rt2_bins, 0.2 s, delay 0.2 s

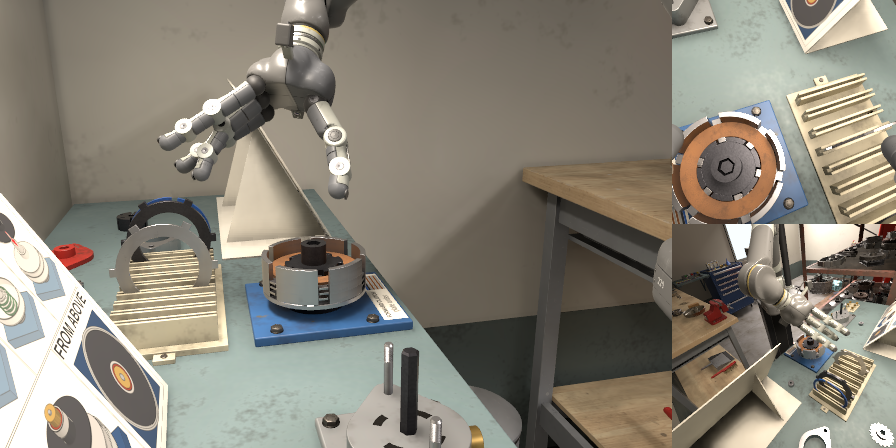R 619 -57 182, 10 63 -77, 99 -3 10, 149, tips 0 -87 176, 30 124 157, 0 85 178, -30 125 157. Base. Camera 424 640 332, 16 -95 -29, -99 -16 -2

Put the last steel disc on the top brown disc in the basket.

0 146 134 128 99 125 136 6 128 128 128 128 128 128 128 128 128 128 128 128 128 128 128
